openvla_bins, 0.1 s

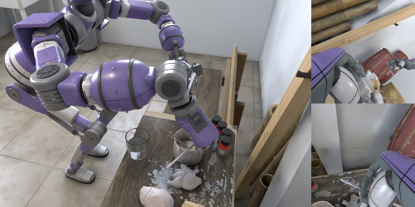R 121 99 709, 4 45 89, 64 67 -37, 0, tips 18 38 106, 19 53 108, 6 44 65, -10 42 58. L 94 -91 1039, -50 55 -67, -87 -31 39, 50, tips 15 -14 124, 21 -79 125, 4 -79 125, -12 -79 121. Camera 942, 0 -78 -63

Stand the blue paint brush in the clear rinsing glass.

115 120 135 141 116 112 0 128 128 128 128 128 128 128 128 128 128 128 128 128 128 128 128 128 128 133 128 128 128 128 128 128 128 128 128 128 128 128
